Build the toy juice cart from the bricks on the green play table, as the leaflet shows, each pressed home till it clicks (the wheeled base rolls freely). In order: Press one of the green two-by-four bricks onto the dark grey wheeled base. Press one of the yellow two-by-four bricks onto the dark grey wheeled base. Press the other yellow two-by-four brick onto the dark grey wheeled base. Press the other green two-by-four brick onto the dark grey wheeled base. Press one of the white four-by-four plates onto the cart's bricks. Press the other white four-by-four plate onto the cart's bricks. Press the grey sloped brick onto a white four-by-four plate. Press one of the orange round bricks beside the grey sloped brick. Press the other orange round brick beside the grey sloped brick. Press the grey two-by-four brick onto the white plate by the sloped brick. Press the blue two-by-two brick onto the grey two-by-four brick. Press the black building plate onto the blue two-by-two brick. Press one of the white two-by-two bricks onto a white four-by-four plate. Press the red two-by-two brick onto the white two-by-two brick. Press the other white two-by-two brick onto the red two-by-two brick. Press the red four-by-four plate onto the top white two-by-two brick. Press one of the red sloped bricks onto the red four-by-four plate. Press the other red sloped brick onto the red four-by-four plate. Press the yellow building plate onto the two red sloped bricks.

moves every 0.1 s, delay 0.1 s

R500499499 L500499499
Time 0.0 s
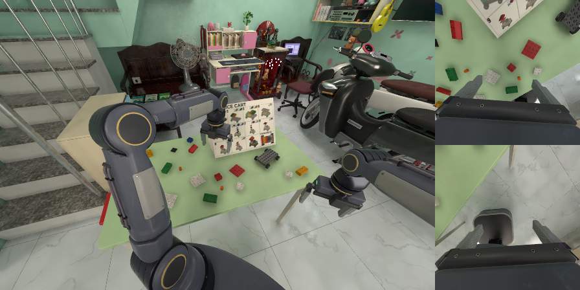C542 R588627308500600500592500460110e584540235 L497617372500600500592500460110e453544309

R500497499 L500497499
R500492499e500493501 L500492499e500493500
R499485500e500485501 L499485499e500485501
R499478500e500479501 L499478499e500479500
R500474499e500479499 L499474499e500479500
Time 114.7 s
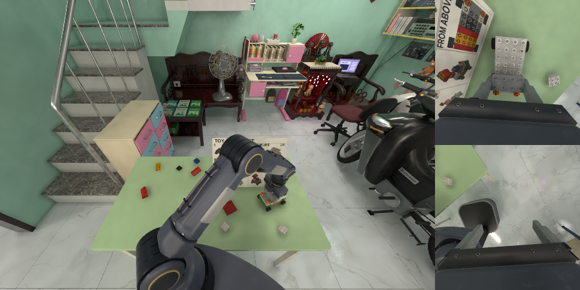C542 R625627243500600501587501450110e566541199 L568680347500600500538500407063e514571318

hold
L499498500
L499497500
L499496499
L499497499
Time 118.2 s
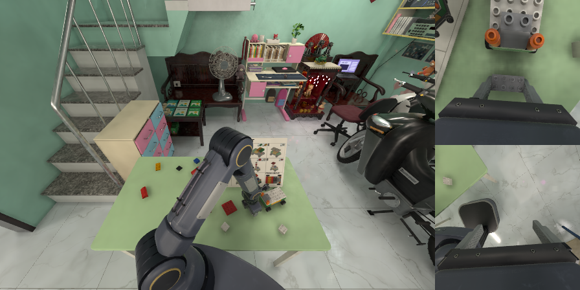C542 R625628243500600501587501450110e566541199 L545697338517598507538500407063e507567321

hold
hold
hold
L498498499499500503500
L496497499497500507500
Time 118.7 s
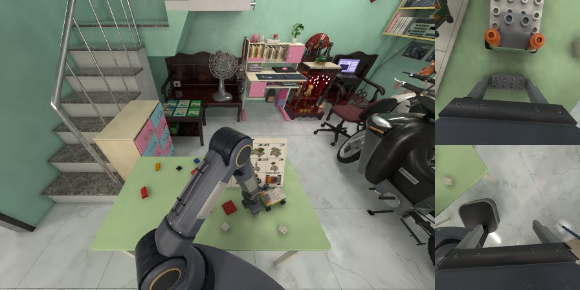C542 R625627243500600501587501450110e566541199 L544697338515599507538500407078e508567320

L496497499496500510500
L495497499495500511500
L496497498496500509500
hold
hold
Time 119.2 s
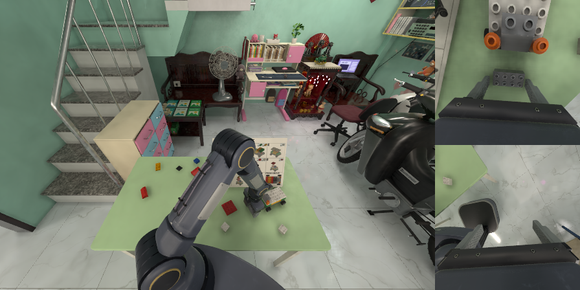C542 R625628243500600501587501450110e566541199 L543696337500600500538500407078e509569320

hold
L502500501
L506500503
hold
hold
hold
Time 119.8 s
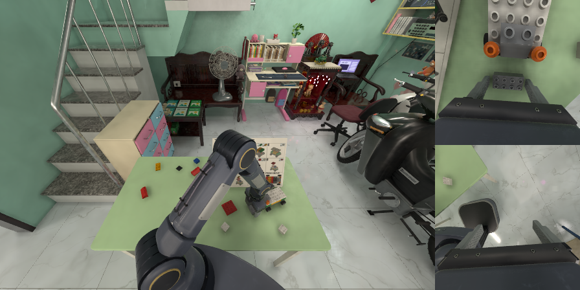C542 R625628243500600501587501450110e566541199 L545696338500600500538500407078e510569320

L500499500501500500473
hold
L499499499
hold
hold
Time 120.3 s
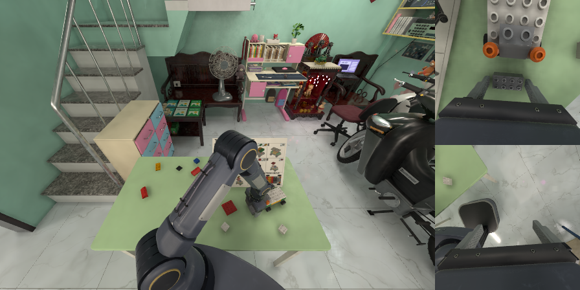C542 R625628243500600501587501450110e566541199 L545696338500600501538501407078e511569319

hold
hold
hold
hold
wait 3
L499495500
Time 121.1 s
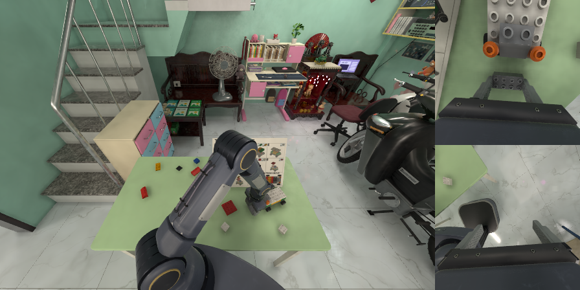C542 R625628243500600501587501450110e566541199 L545696338500600501538501407063e510569319

L499486500
L500472500
L500458500
L509452503
L524455509
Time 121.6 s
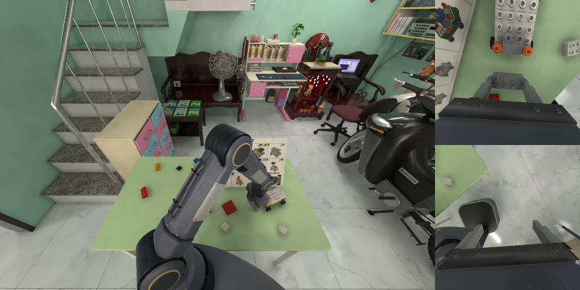C542 R625627243500600501587501450110e566541199 L546680339500600501538501407063e504560315

L538464515
L546476518
L546489517
L539502515
L525511510
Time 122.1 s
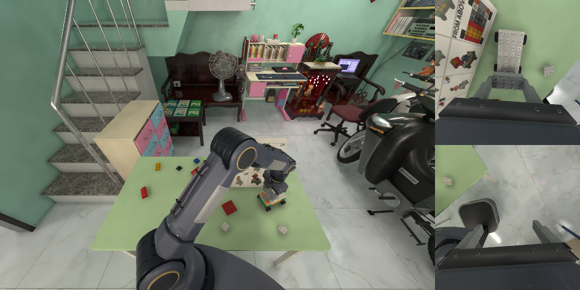C542 R625628243500600501587501450110e566541199 L569671348499600500538501407063e511567316

L511514505500500499500
L502510501
L499505500
hold
hold
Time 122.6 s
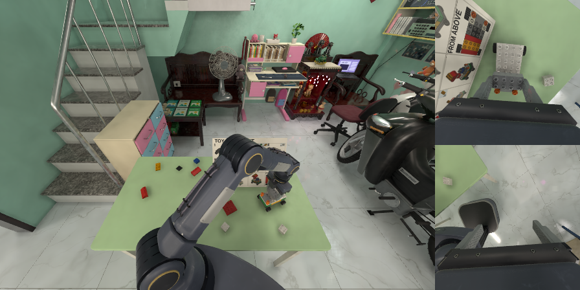C542 R625628243500600501587501451110e566541199 L571675348500600500538500407063e514571317

hold
L497507499
L496514498
L496514498
L497508499
L498504500
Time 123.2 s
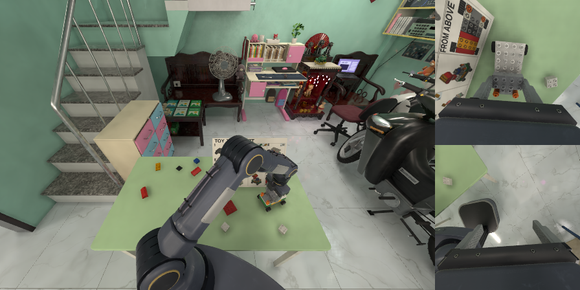C542 R625628243500600501587501450110e566541199 L570680348500600500538500407063e515573318

L498503500
L499503500500501500500
L499504500
L499510499
L498516499
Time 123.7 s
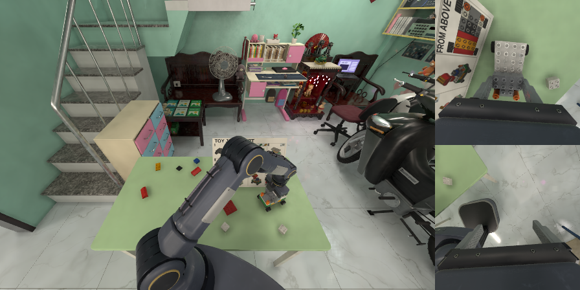C542 R625628243500600501587501450110e566541199 L570681348500600500537500407063e516574319

L497516499
L496513499
L496507498
L496502498
L497500499
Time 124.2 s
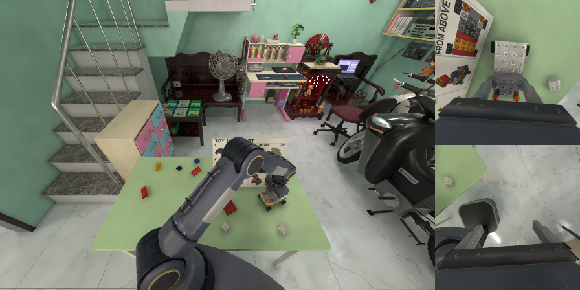C542 R625628244500600501587501451110e566541200 L570682348501600501537500407063e516574319

hold
hold
L494500497
L489500495
L483500493
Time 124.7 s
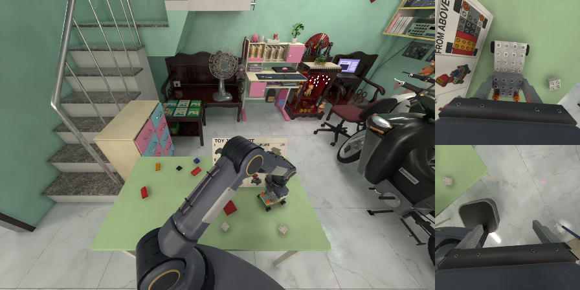C542 R625627243500600501587501450110e566541199 L568682347501600501537500407063e514573319

L480500492
L479500491
L482500492
L487500494
L491500496
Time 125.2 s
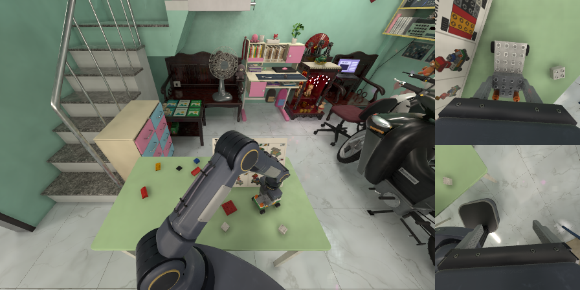C542 R625627243500600501587501450110e566541199 L560682344501600501537500407063e510567318

hold
hold
hold
hold
L499500499500500500514
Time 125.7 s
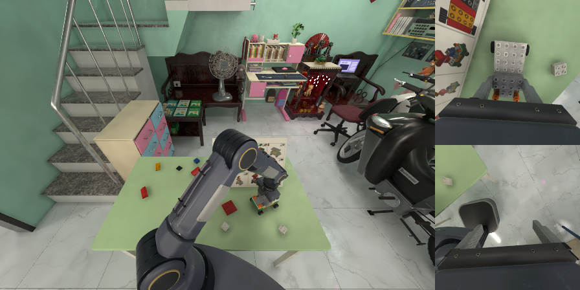C542 R625628243500600501587501450110e566541199 L559682344501600501537500407063e510567318

L499500499500500500511
hold
hold
hold
hold
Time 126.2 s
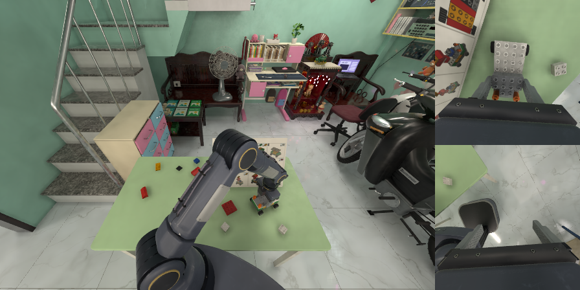C542 R625628243500600501587501450110e566541199 L559682343501600501537500407074e510567318

L499498500
L499488500
L495477501
L479469504500499500500
L459468508
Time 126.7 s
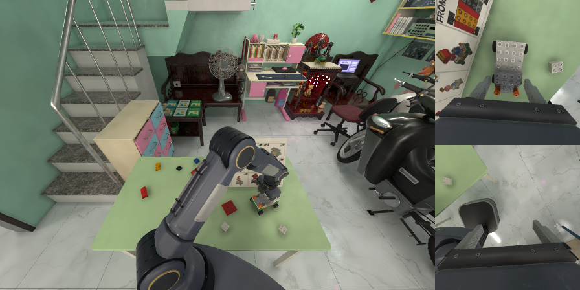C542 R625628243500600501587501450110e566541199 L555674344500600501538500407074e505562316

L444473512500499500500
L438481513500499500500
L435487516500498501500
L436491518499498501500
L437493521499497500500e462490502
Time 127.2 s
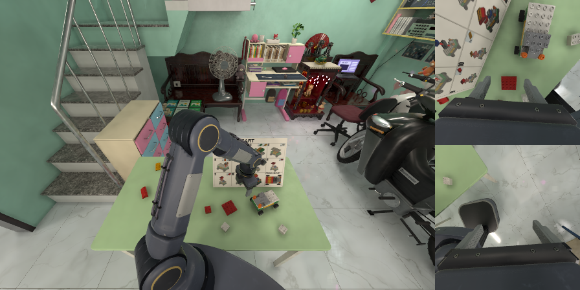C542 R625628243500600501587501451110e566541199 L525665352500600500540500408074e482550317

L438495524500497500500
L439496530500497500500
L442498534500497501500
L445501539500496501500
L448502543500496500500
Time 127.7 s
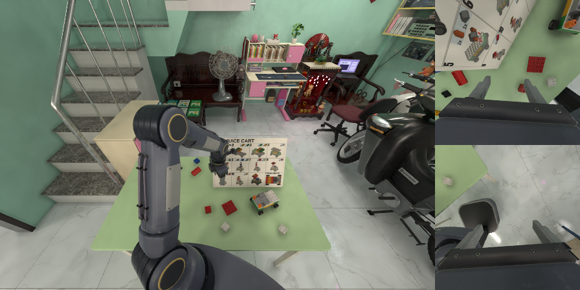C542 R625628243500600501587501451110e566541199 L492664370500600500546500411074e466550320

L453505547500495500500
L458506550501495500500
L461509554501494500500
L465511555501494500500
L470515556500493501500
